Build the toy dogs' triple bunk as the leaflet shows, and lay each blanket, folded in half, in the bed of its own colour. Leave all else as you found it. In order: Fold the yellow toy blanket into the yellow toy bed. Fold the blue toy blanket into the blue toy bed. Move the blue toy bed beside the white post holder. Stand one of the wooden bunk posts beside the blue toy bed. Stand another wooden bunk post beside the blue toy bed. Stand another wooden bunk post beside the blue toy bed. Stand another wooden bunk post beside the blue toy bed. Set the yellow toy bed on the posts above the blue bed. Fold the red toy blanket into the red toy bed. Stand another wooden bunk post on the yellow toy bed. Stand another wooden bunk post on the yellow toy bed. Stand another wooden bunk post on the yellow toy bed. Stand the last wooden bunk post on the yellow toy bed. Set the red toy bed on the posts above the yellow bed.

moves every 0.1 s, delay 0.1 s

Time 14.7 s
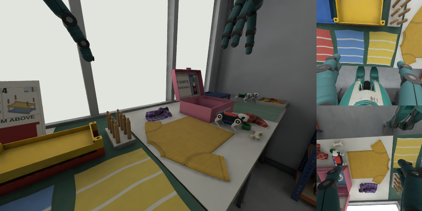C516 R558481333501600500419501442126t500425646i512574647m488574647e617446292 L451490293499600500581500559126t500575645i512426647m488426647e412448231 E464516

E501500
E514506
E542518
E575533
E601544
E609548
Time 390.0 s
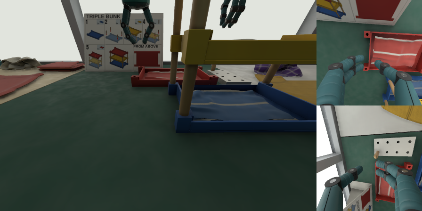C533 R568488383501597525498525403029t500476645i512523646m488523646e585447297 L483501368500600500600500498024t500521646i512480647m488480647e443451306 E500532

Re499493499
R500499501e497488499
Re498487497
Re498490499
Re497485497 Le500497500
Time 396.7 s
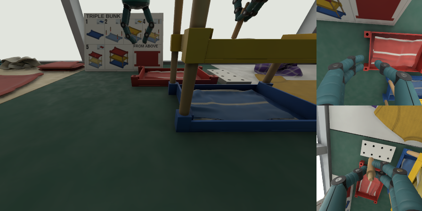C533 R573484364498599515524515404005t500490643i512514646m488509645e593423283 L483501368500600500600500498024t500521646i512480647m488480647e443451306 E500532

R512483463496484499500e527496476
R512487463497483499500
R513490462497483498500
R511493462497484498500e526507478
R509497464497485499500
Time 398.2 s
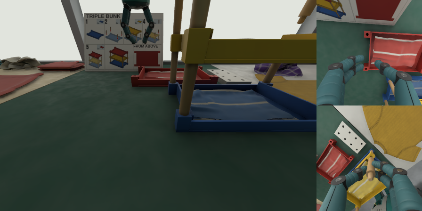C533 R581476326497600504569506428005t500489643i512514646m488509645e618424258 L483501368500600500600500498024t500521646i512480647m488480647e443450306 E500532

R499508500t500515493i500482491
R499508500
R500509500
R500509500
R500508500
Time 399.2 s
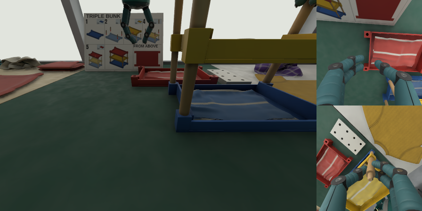C533 R581484326497600505569505428005t500489644i512513646m488509645e619426259 L483501368500600500600500498024t500521646i512480647m488480647e443450306 E500532

hold
R500501500500500499500t500508496i500490496m500496498
Rt500500501i500499500m500499500
R500500500t500498500i500501500m500502500
Rt500498500i500503500m500503500
Rt500497499i500503499m500505500
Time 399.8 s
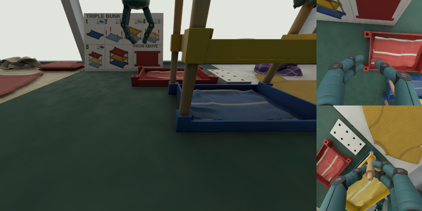C533 R581484326498600505569504428008t500487645i512515646m488509645e619426259 L483501368500600500600500498024t500521646i512480647m488480647e443451306 E500532

Rt500493500i500507500m500511501
Rt500491501i500508501m500512502
Ri500504501m500509501
R501497500m500504501
R501485499500500499500
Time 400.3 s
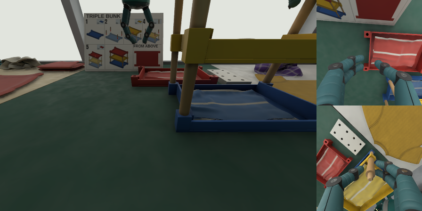C533 R581484326498600505569504428027t500478645i512523646m488521646e619426259 L483501368500600500600500498024t500521646i512480647m488480647e443450306 E500532

R503472499500500498500
R508466505499499499500
R512468514499497500500
R503480525499492499500
R491494533499487499500
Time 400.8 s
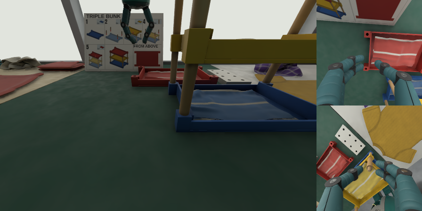C533 R584471329499600504571503430028t500477645i512523646m488522647e617423260 L483501368500600500600500498024t500521646i512480647m488480647e443450306 E500532

R480500537499484499500e468494532
R474501539499482499500
R468506536500481500500
R465513531500482500500
R464519527500482499500
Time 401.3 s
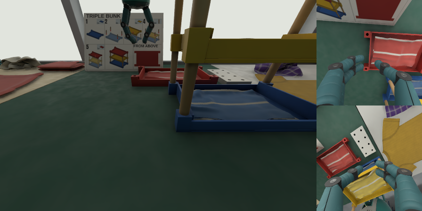C533 R573470349500600501589501454028t500477645i512523646m488522647e599422279 L483501368500600500600500498024t500521646i512480647m488480647e443450306 E500532

R464523524500482500500
R467526520500484500500
R472528516500486500500
R477531513500489500500
R480533511501491500500
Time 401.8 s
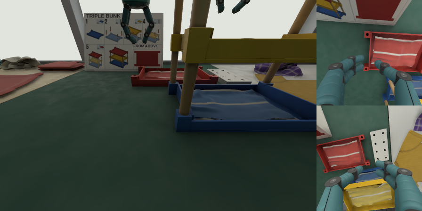C533 R555483362500600500599500485028t500477645i512523646m488522647e583430292 L483501368500600500600500498024t500521646i512480647m488480647e443450306 E500532

R484534508501492500500
R488532505500493500500e493513506
R493520502e496507503
Re500502500
R500499500
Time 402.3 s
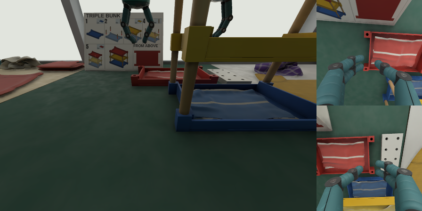C532 R547495366500600500600500500028t500477645i512523646m488522647e578434298 L483498368500600500600500499024t500521646i512480647m488480647e443447305 E500532

hold
hold
Re497493498
Re494488497
Re493488497
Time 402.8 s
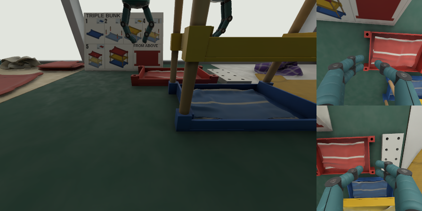C532 R547495366500600500600500499028t500477645i512523646m488522647e577433298 L483497368500600500600500499024t500521646i512480647m488480647e443447305 E500532

Re492491498
Re491489497
hold
R499498501
hold
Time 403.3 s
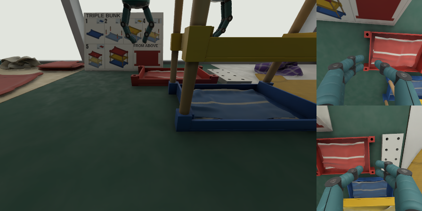C532 R547495366500600500600500499028t500477645i512523646m488522647e574427297 L483497368500600500600500499024t500521646i512480647m488480647e443447305 E500532

hold
hold
R500510499i500499500m500498500 L500508499
R501520499t500502500i500498500 L500517499
R501526500t500508498i500493498m500493498e501506501 L500523499
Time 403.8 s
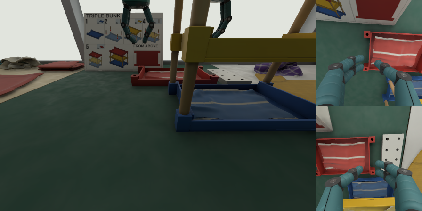C533 R547500366500600500600500498028t500477645i512522646m488522647e573432296 L484502368500600500600500498024t500521646i512480647m488480647e443451306 E500532

R500526501t500502500i500498500m500498500 L501524499
R500528500t500507498i500494498m500493498 L501524499
R500528500t500497501i500502501m500502501 L500524498
R500525500501500500500 L500521499
R500522500 L500519499
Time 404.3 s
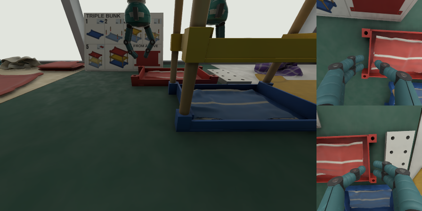C533 R548515366500600500600500498016t500483644i512517645m488516645e573437298 L484515368500600500600500498024t500521646i512480647m488480647e440457307 E500532

R501513499t500498501 L501511499
hold
R500499500
hold
R500501501 L500501500
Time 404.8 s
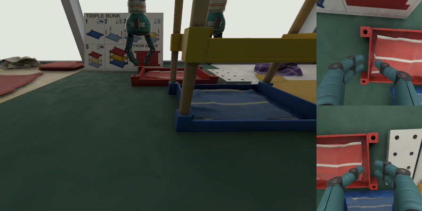C533 R548521365500600501600500498024t500479645i512520646m488519647e574440299 L484520367500600500600500498024t500521646i512480647m488480647e440460307 E500532

R499507502 L500507502501501500500
R498513502 L500513503
R498516502 L501515502
R499515502 L501515501
R500515501 L500515501
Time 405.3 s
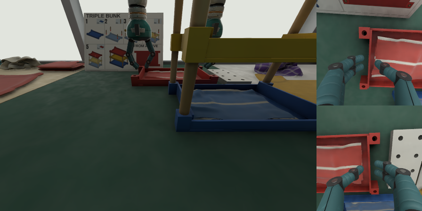C533 R547526366500600500600500498024t500479645i512520646m488519647e573443300 L484525368500600500600500497024t500521646i512480647m488480647e441462307 E500532

R500514500 L500514500
R500509500499500500500 L500508500
hold
L500500500
hold
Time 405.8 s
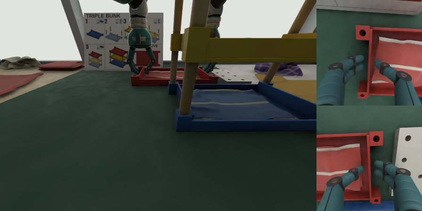C533 R547531366500600499600500498024t500479645i512520646m488519647e572447301 L484530368500600501600500497024t500521646i512480647m488480647e441465307 E500532

Rt500504500i500496500m500496500 Lt500496500i500504500m500504500
R500500500t500505500i500495500m500495500 Lt500495500i500505500m500505500
Rt500505500m500495500 Lt500495500i500505500m500505500
Rt500505500i500495500m500495500 Lt500495500i500505500m500505500
Rt500505500i500495500m500495500 Lt500495500i500505500m500505500
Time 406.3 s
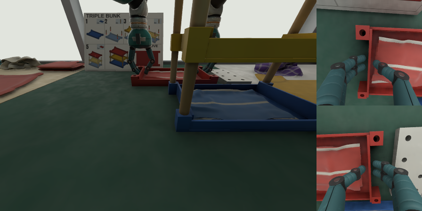C533 R547531366500600500600500498014t500484645i512516646m488515647e572447301 L484530368500600501600500497014t500516646i512485647m488484647e441465307 E500532

Rt500505500i500495500m500495500 Lt500495500i500505500m500505500
Rt500505500i500495500m500495500 Lt500495500i500505500m500505500
Rt500505500i500495500m500495500 Lt500495500i500505500m500506500
Rt500505500i500495500m500499500 Lt500495500i500505500m500506500
Rt500504498i500497498m500496498 Lt500496498i500503498m500503498
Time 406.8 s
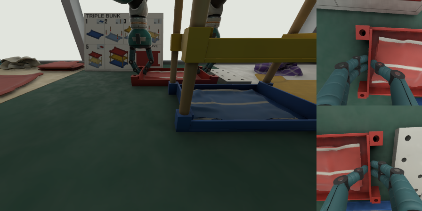C533 R547531366500600500600500498002t500490646i512510647m488509647e572447301 L484530368500600501600500497002t500510646i512490647m488491647e441465307 E500532

Rt500511494i500491495m500490495 Lt500489494i500509495m500509495
Rt500518490i500485493m500484493 Lt500481489i500514492m500514492
Rt500520489i500484492m500483492 Lt500479488i500516492m500516492
Lt500480489
Ri500485493
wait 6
L501499500
hold
hold
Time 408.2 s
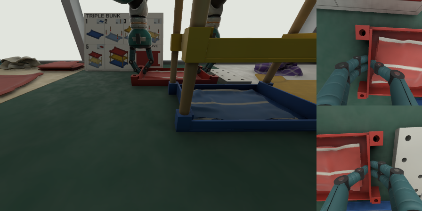C533 R547531366500600499600500498000t500492645i512508646m488508646e572447301 L484530368500600501600500497000t500508645i512492646m488492646e441465307 E500532

hold
R499489500 L500489500
R499477500 L500477500
R499470499 L501470500
R500470499 L501470499
R500469500e500482495 L501468500
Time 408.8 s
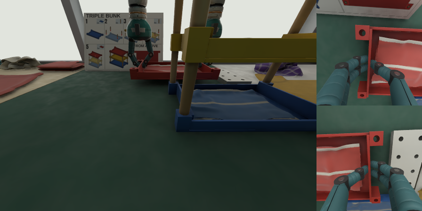C533 R547523366500600500600500498000t500492645i512508646m488508646e573442300 L484522368500600501600500497000t500508645i512492646m488492646e441461307 E500532

R499467499e498482494 L500467500
R499466498e499482493 L500466499
R499467497 L500467497
R500460498 L501460498
R500464496 L501464497
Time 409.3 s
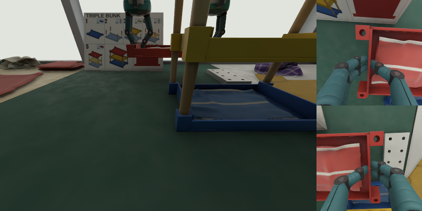C533 R547505366500600500600500498000t500492645i512509646m488508646e572433297 L484504368500600501600500497000t500508645i512492646m488492646e442451306 E500532

R499462497 L501462498
R499462497 L500461497
R499462497 L500461496
R499461496 L500461496
R500461494 L501461495
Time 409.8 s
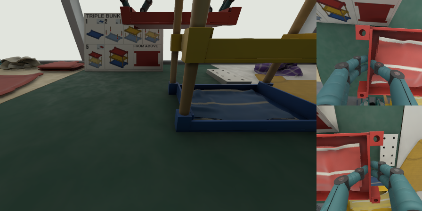C533 R547484364500600500600500498000t500492645i512509646m488508646e571425294 L484483366500600501600500497000t500508645i512492646m488492646e446441304 E500532

R500460493 L502460493
R502462490 L503462490
R504467486e502481487 L505467487
R508478480e516480482 L510478480
R512488473e531483480 L514488473
